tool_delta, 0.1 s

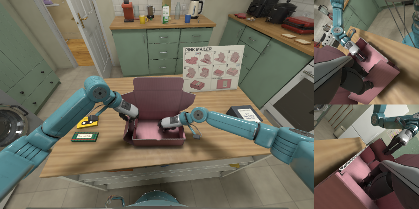R 35 562 312, -26 95 17, -96 -27 -2, 0, tips 12 44 121, 23 47 124, 3 51 125. L -133 457 306, -21 96 18, -98 -21 -2, 0, tips 15 -39 124, 21 -50 125, 6 -51 125. Base. Head 0 49. Camera 1378, 0 75 66, 100 0 0

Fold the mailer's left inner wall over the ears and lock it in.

R503496506501500500500t500499500i502505501m500500500 L502521512512500498500t503483493i498512494m499505497 B500500500
